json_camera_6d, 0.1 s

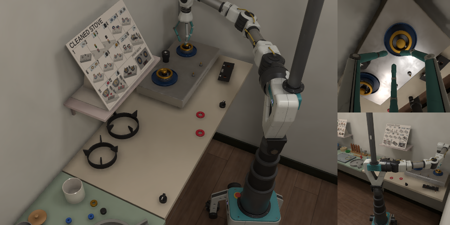R 95 -439 2231, -2 71 70, 94 25 -23, 41, tips 0 -27 199, 23 13 199, -23 14 199. Base. Camera 1434, 0 -71 -70
{"arm": {"position": [0.095, -0.439, 2.231], "rotation": [0.337, -0.658, 0.673, 0.941, 0.248, -0.228], "gripper": 0.041, "thumb": [0.000, -0.027, 0.199], "index": [0.023, 0.013, 0.199], "middle": [-0.023, 0.014, 0.199]}, "base": [0.000, 0.000, 0.000]}

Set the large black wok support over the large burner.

{"arm": {"position": [0.072, -0.393, 2.182], "rotation": [0.353, -0.659, 0.665, 0.933, 0.299, -0.199], "gripper": 0.040, "thumb": [0.000, -0.026, 0.199], "index": [0.023, 0.013, 0.199], "middle": [-0.023, 0.014, 0.199]}, "base": [0.000, 0.000, 0.000]}
